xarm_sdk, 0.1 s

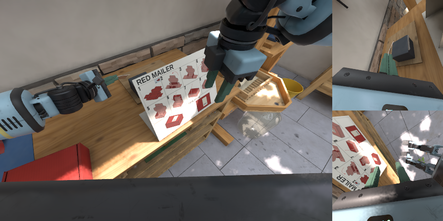R 401 -132 330, 0 0 -100, -97 -25 0, 44. L 613 212 206, 86 -42 -30, -44 -31 -84, 0. Base. Head -1 53. Camera 170 -1 558, 60 -2 -80, -3 -100 0
right.set_servo_cartesian([400.6, -132.1, 330.3, -179.8, 0.0, -75.5])
right.set_gripper_position(341)
left.set_servo_cartesian([612.8, 212.3, 206.4, -109.6, -26.8, -106.7])
left.set_gripper_position(0)
base.move(0.0, 0.0, 0.0)
head.move(-1.5, 53.5)

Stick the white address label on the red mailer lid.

right.set_servo_cartesian([401.3, -132.6, 329.9, -179.8, 0.0, -75.5])
left.set_servo_cartesian([614.3, 211.4, 206.2, -109.6, -26.8, -106.8])
base.move(0.1, -0.1, 0.0)
head.move(-1.3, 53.4)
